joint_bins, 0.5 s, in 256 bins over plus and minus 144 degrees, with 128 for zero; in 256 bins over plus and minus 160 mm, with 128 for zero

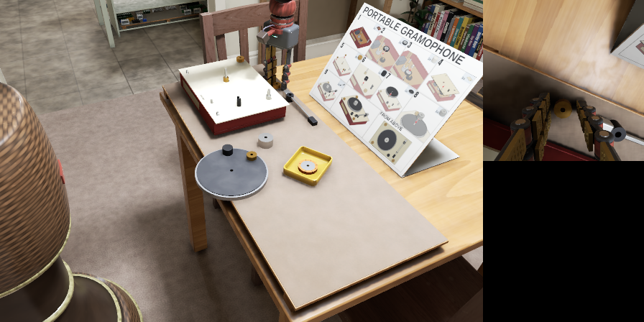R joints -11 71 11 36 0 61 -14, 843 165 54, 0 1 -100, 43 -90 -1, 37. Torso joints 254. Base. Camera 294 -766 658, 32 69 -65, 91 -42 0

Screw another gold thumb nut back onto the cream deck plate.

128 128 128 128 128 128 128 30 128 128 128 128
